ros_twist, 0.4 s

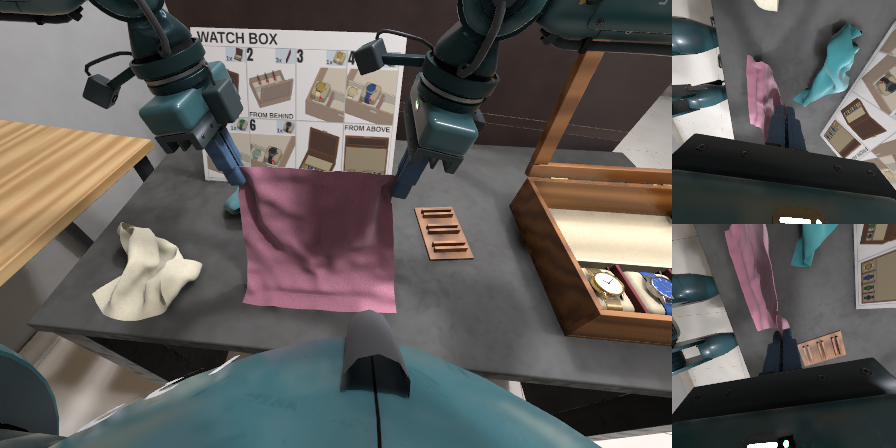R 396 -49 183, 1 20 -98, 100 1 1, 2. L 396 172 186, 0 -21 -98, 100 -3 1, 2. Base. Head 6 49. Camera 107 8 430, 66 7 -75, 10 -100 0

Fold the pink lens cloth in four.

right_twist: {linear: {x: -0.006, y: 0.002, z: 0.103}, angular: {x: 0.00, y: 0.00, z: 0.00}}
right_gripper: {position: 0.000}
left_twist: {linear: {x: -0.007, y: 0.000, z: 0.101}, angular: {x: 0.00, y: 0.00, z: 0.00}}
left_gripper: {position: 0.000}
cmd_vel: {linear: {x: 0.000, y: 0.000}, angular: {z: 0.000}}
head: {pan: 0.00, tilt: 0.00}
